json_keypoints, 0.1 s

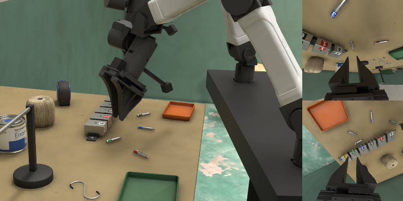R 417 -141 139, 19 6 -98, 65 74 17, 24. L 454 77 67, 47 37 -80, -62 79 0, 23. Camera 419 1121 461, -4 -95 -32, -100 2 4
{"right": {"points": [394.6, -148.6, 256.1, 402.9, -157.2, 134.7, 431.3, -124.7, 142.3]}, "left": {"points": [397.8, 33.2, 163.3, 440.8, 94.3, 66.9, 467.5, 60.1, 66.9]}}

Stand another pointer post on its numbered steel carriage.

{"right": {"points": [373.2, -151.1, 256.0, 392.6, -153.4, 135.6, 410.2, -114.6, 145.6]}, "left": {"points": [402.5, 30.2, 140.0, 443.0, 94.1, 44.3, 471.3, 61.3, 44.2]}}
